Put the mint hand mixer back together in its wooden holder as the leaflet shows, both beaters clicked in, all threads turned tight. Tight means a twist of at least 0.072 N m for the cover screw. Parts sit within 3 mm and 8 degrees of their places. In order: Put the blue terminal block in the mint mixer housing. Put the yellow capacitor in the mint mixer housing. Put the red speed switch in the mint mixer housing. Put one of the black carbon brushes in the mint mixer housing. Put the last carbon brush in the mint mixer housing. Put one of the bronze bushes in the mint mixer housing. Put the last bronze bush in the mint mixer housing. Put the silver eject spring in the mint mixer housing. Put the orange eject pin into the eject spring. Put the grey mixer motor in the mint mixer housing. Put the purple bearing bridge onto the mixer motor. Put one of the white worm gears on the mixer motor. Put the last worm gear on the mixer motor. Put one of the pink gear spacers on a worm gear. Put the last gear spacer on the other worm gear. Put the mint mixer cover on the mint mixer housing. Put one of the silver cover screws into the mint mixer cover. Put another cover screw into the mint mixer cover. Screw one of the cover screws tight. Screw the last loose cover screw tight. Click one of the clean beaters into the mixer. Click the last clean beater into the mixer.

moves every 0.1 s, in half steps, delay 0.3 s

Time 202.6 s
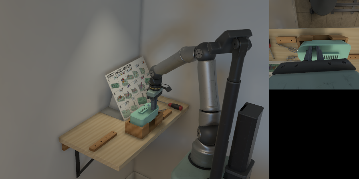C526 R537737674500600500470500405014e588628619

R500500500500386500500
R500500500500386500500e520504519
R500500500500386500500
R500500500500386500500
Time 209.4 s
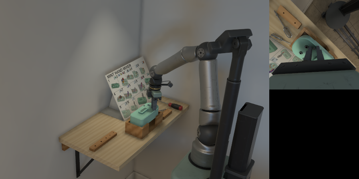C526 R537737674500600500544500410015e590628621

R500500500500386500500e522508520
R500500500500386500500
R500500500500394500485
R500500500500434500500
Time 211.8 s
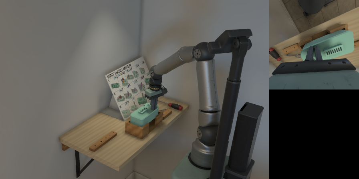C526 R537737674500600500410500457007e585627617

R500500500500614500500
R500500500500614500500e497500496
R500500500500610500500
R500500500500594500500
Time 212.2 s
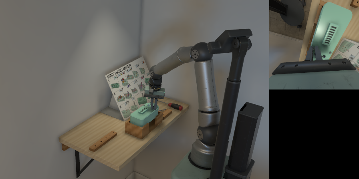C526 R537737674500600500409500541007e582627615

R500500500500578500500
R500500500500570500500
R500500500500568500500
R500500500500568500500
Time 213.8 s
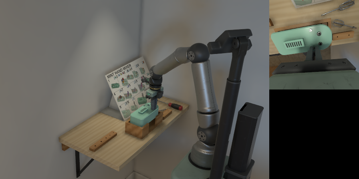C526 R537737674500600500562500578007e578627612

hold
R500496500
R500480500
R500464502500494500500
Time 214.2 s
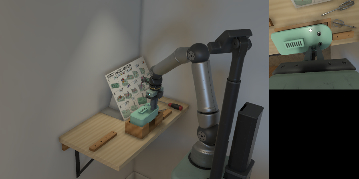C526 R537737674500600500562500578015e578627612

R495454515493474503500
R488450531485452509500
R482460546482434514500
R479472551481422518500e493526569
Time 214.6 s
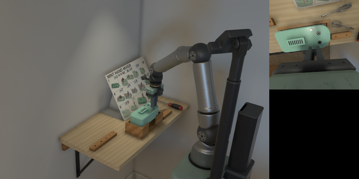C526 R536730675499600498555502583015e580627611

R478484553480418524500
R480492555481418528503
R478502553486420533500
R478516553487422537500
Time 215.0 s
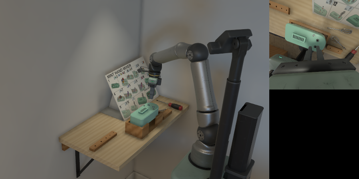C526 R532723686491598481502519598015e579632624

R480530553487422541500
R480548553490426543500
R482572546493434540500
R485590538495446536500
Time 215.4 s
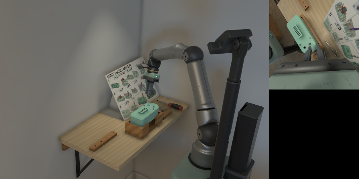C526 R527726698482591462441521578018e578644644

R489600527497464527500e505580568
R493600518499478516500
R498580509500490508500
R498556502501496504500
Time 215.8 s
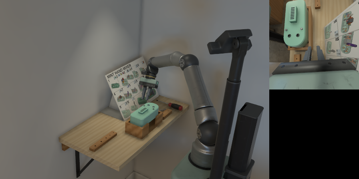C526 R524745706477584450411504546018e578662662

R502526500
R500508500
hold
hold
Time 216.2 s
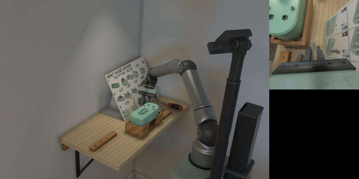C526 R524758707476582449409500541018e578670667

R500516502500502500500
R500532502
R500536500500502500500
R500528500
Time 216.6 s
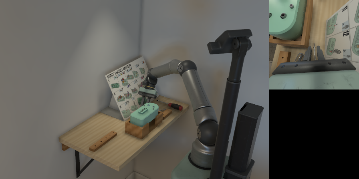C526 R523759707476583449409500542018e578670667

R500514500
hold
hold
R500500500500500500482
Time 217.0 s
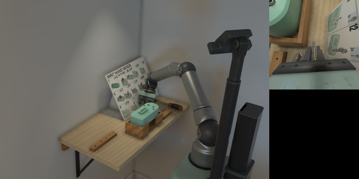C526 R524765708476582449410500543018e577673669

hold
hold
hold
hold
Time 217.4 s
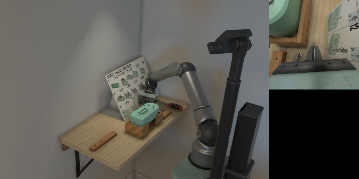C526 R524765708476583449410500543004e577673669

hold
R500482500
R500460500
R500434498504500499500
R501418494512498500500
R503410483529492503500
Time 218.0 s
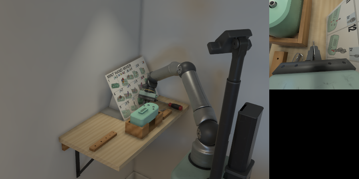C526 R524761708476583449410500543003e578671667

R508410476545486504500
R509424472556484504500e528384393
R508440470561482501500
R511456471563482498500
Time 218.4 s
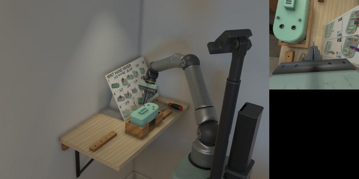C526 R524742704477591466408490537003e580652653

R508464470562482496500
R511470471562482494500
R511474471559482491500
R509480474555484489500
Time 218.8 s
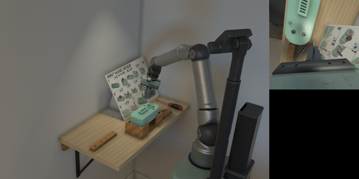C526 R526732698479597509404478516003e585632627

R506484478549488489500
R506488478543490490500
R506492480537490491500
R505494483531492490500
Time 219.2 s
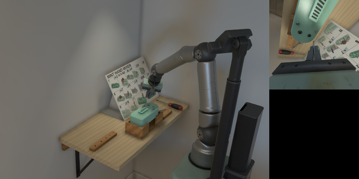C526 R528727692483587546402483495003e585625607

R506496487529494490500
R506496487529494490500
R504502487529494492500
R500504490523496494500
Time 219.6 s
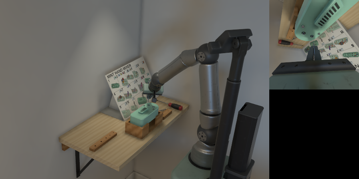C526 R530726688485575565401493486003e586623600

R499502496512498498500
R500500500504500499500
hold
hold
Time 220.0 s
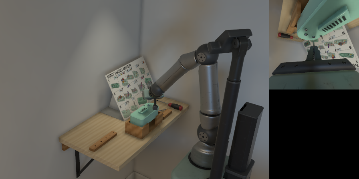C526 R530726686486564575402500482003e585623599

R499506496502500502500
R499514494
R497518494502500502500
R498516498
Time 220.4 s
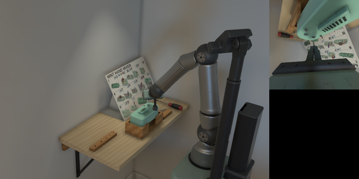C526 R530727685486563576402500482003e584623599

R500514500
R502514500
hold
R500504500
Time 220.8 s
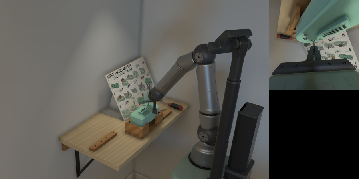C526 R530730685486562577402499482003e582624601

hold
hold
R500512498498500498500
R500520498496500499500
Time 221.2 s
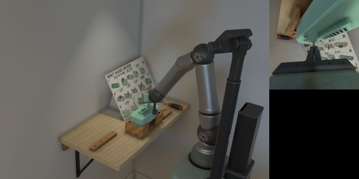C526 R530731685485562577402499482003e581624602

R500524498494500499500
R501520496494500499500
R501524496
R501530496491500498500
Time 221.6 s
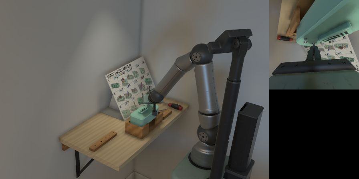C526 R530733685486563577402499482003e580625603

R501528496
R501528494489498498500
hold
hold
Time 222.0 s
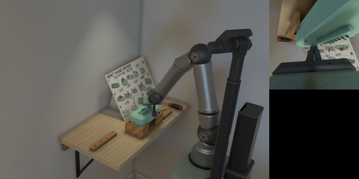C526 R530735684486563576401499483004e579625604

R499522496494500499500
hold
hold
hold
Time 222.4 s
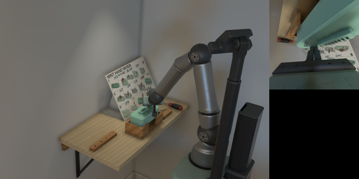C526 R530736684486564575402499483004e578625605

R499518496
R500514498496498499500
R500510500500498500500
R498504502500500500500
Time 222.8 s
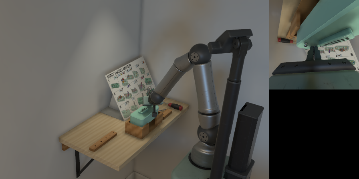C526 R530736684486564576402499483003e578625605

R498500502502500500500
R498494502
R500490502
hold
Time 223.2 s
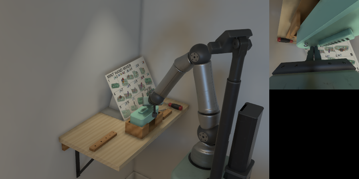C526 R530736684486563576402500482003e578626605

hold
hold
R498504500
R498506500
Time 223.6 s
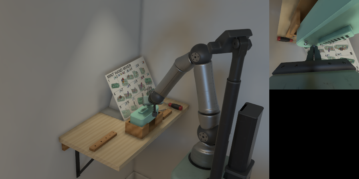C526 R530735685486563576402500482003e579625604

R498508502
R500506502500500502511
hold
R500502500
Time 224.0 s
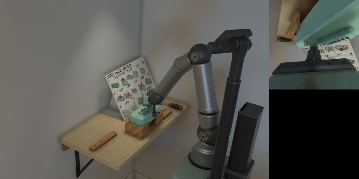C526 R530736685486563576402500482003e578626605

hold
R500500498
R504492487
R507480474500498498500
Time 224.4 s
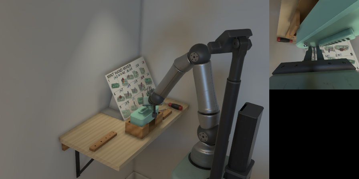C526 R530736685485563577402499482014e578626605

R519466462497492486500
R535460459495486472500
R546470465492478461500
R552484474489470451500
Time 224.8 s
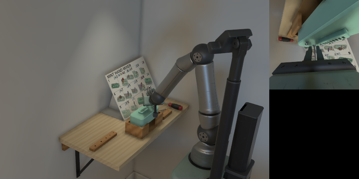C526 R532732680486564576402503480014e584624599

R552494484486464446500
R549500493485460444500
R547504503483458444497
R544508516479456443500
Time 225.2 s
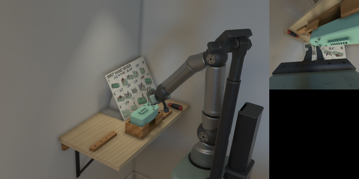C526 R543727673494573568415532458014e595622589

R540512527477454443500
R533518543475450444500
R529520556473446446500
R523526569469444447500
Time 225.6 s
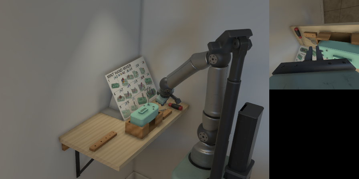C526 R552728676507582557452552429011e594622591

R517530580468444449500
R509536588467448455500
R503540589468452461500
R498546588471456467500
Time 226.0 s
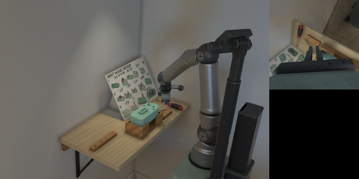C526 R558734691520588542506542409011e583625606

R496550584474460472500
R496558576477466478500
R494564564481472483500
R496560544488482488500
